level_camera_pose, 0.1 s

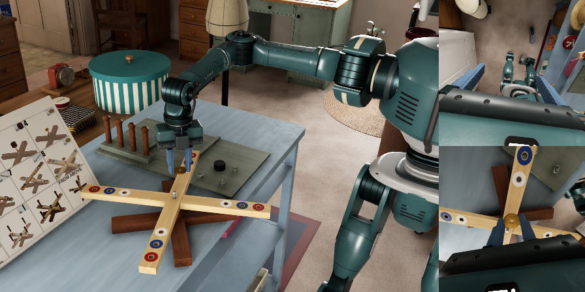R -87 620 960, 0 100 -1, 95 0 30, 31. L 520 340 664, 0 100 0, -82 0 57, 110. Base. Camera 1604, 1 50 87, 100 -2 0
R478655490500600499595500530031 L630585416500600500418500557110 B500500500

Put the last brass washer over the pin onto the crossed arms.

R475657486500600499596501528001
